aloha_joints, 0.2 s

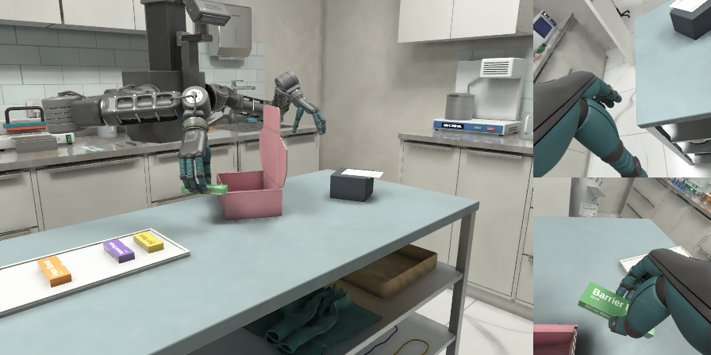R joints 77 81 -74 113 51 -94 105, 515 -489 106, 17 6 -98, 30 -95 -1, 30, tips 15 25 124, 21 70 126, 4 71 125, -12 70 122. L joints 55 61 -39 128 58 -94 51, 488 249 154, 0 0 -100, -100 0 0, 96, tips 15 12 123, 21 -106 124, 4 -106 125, -13 -107 122. Torso joints 267. Base. Camera 1095 -1265 356, -45 86 -24, 89 46 -1
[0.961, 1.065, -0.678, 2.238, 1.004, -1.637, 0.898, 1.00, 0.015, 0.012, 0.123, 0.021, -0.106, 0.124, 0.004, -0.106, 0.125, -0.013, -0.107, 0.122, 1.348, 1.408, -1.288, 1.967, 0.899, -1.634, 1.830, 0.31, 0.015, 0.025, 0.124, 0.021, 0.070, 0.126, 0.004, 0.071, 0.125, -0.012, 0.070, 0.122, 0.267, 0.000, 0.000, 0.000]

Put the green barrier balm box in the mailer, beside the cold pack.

[0.967, 1.062, -0.676, 2.236, 1.008, -1.642, 0.896, 1.00, 0.015, 0.012, 0.123, 0.021, -0.106, 0.124, 0.004, -0.106, 0.125, -0.013, -0.107, 0.122, 1.433, 1.329, -1.350, 2.015, 0.914, -1.649, 1.816, 0.16, 0.015, 0.035, 0.122, 0.021, 0.064, 0.124, 0.004, 0.069, 0.125, -0.012, 0.069, 0.121, 0.265, 0.000, 0.000, 0.000]
